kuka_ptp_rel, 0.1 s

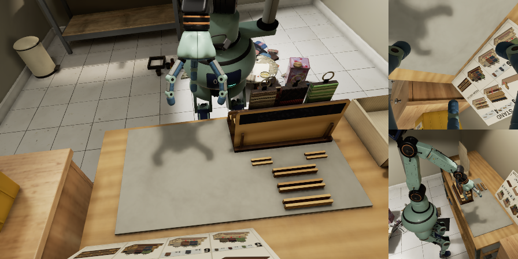R joints 19 -3 128 7 23 -23, 407 -134 226, 40 -12 -91, 92 2 40, 119, tips 0 -68 147, 58 34 147, -58 34 147. Torso joints 285. Base. Camera 845 -143 612, -65 -1 -76, 9 99 -8

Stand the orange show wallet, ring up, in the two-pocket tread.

PTP_REL {A1 1.15, A2 1.97, A3 -1.46, A4 1.17, A5 -1.01, A6 -2.17}
GRIP(119.7)
